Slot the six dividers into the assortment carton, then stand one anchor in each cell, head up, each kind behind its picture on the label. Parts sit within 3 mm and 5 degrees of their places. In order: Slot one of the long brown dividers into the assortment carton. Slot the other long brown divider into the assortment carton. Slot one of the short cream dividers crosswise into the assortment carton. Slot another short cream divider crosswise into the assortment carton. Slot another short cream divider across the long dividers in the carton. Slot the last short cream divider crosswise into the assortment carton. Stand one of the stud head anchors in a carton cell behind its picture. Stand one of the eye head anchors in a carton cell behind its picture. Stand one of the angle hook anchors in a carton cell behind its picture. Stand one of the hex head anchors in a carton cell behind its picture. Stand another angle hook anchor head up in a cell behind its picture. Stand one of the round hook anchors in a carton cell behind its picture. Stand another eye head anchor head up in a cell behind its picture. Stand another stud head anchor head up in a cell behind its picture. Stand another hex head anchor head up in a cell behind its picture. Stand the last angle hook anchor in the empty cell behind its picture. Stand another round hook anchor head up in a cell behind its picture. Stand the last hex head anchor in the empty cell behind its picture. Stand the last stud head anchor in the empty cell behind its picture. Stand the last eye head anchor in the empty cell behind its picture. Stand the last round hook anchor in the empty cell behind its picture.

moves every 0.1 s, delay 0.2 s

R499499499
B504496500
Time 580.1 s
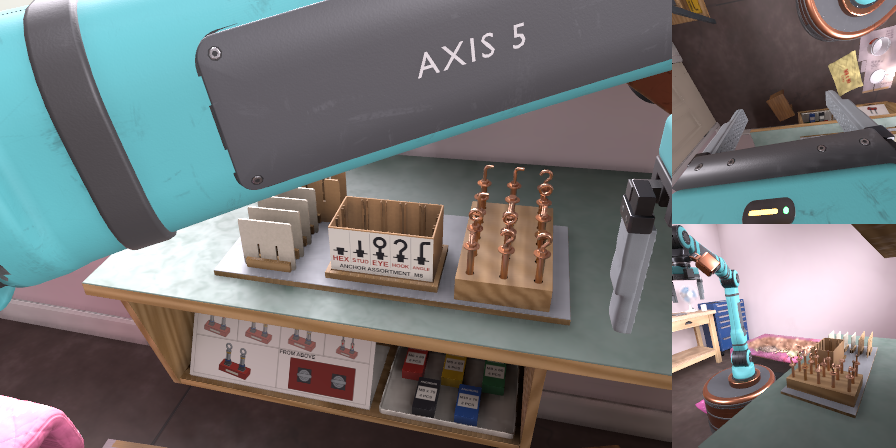C532 R554564320500600500402500521110

B512486500
B523475500
B530466500
B532465500
B526471500
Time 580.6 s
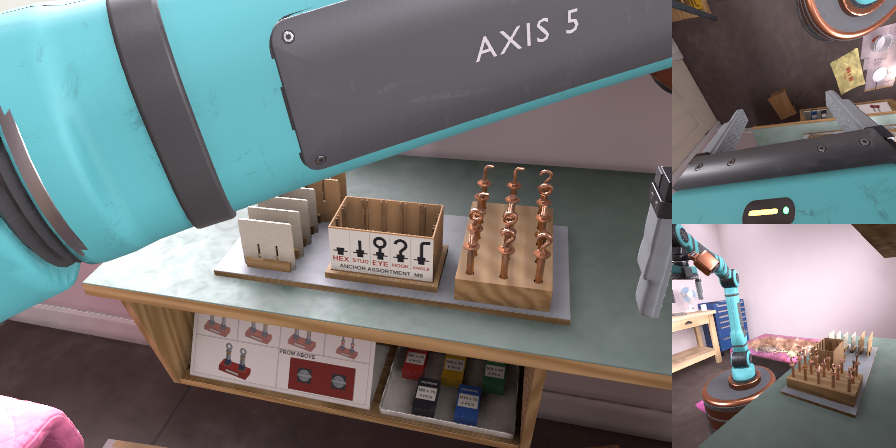C532 R564564326500600500402500521110

B516483500
hold
hold
hold
hold
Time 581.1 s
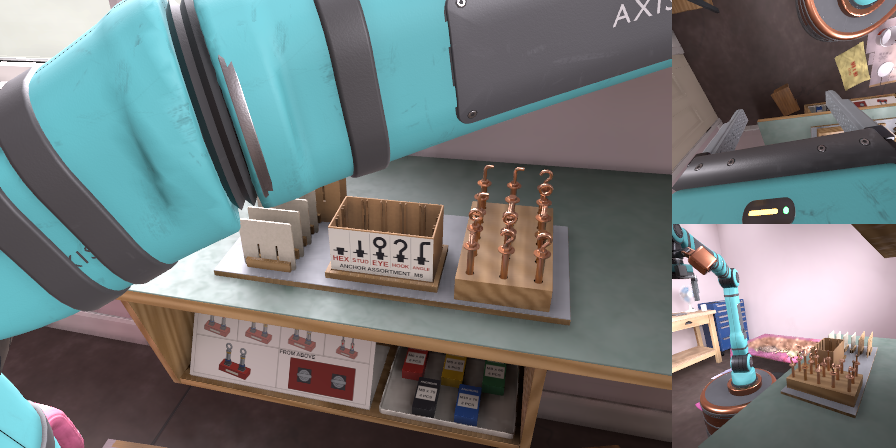C532 R573564331500600500402500521110

hold
hold
hold
R494500505
R489503514500501500500
R479507529500502500500
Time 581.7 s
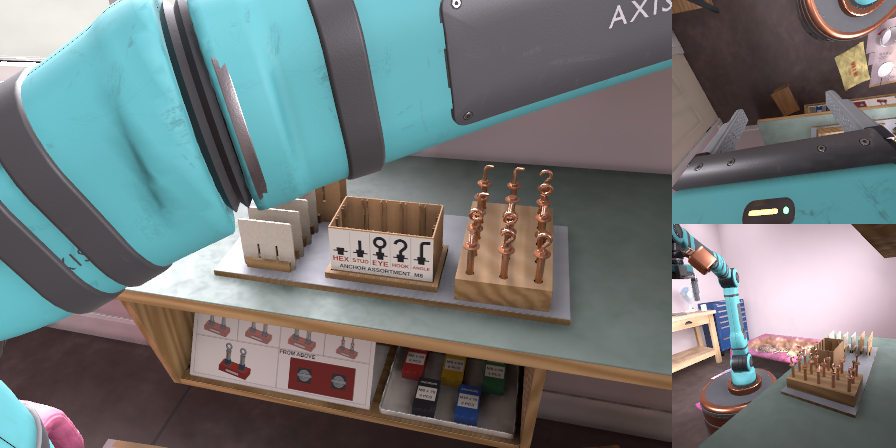C532 R574564331500600500402500521110

R470510543500505500500
R463513554500509500500
R458515561501513500500
R456515564501517500500
R455516565501520500500
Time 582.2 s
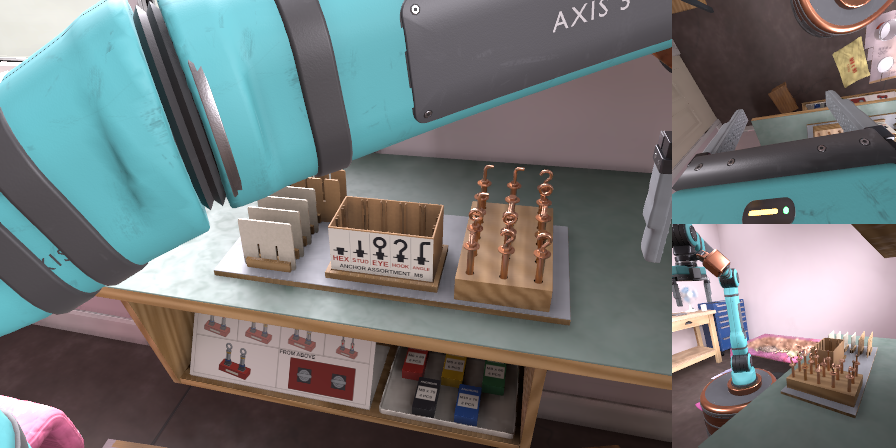C532 R566568345500600499404500527110

R454516566501523500500
R454516566501524500460
R454516566501524500460
R454516566501524500460
R455516566501523500460
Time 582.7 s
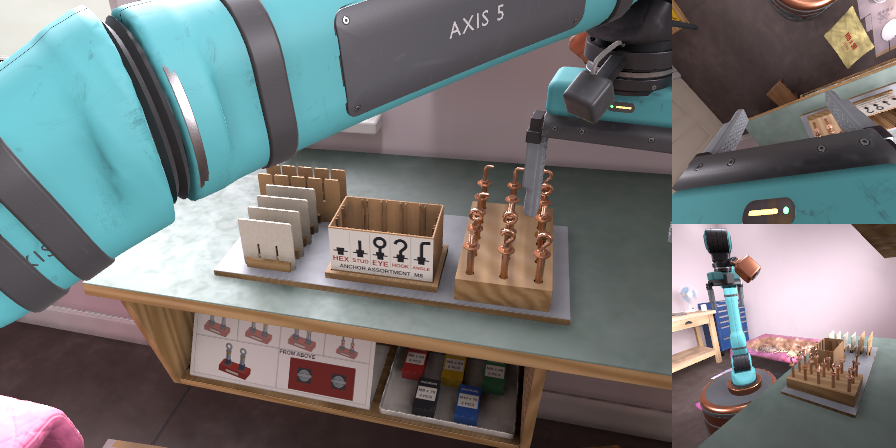C532 R550574371500600499415500552087

R455516566501524500460
R455516566501524500500
R454517566501524500500
R455517566501524500500
R454516566501524500500
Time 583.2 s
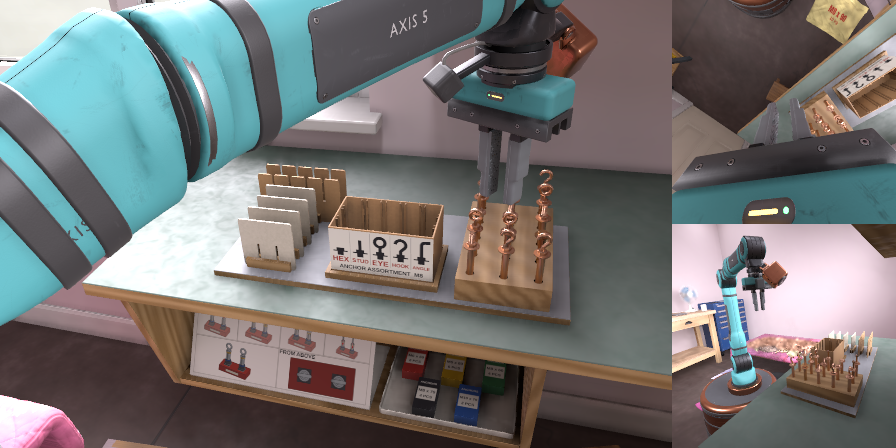C532 R534581396500600499435501576018

R455516566501524500500
R455516567501524500500
R455516566501523500500
R455517566501523501500
R455517566501523501500
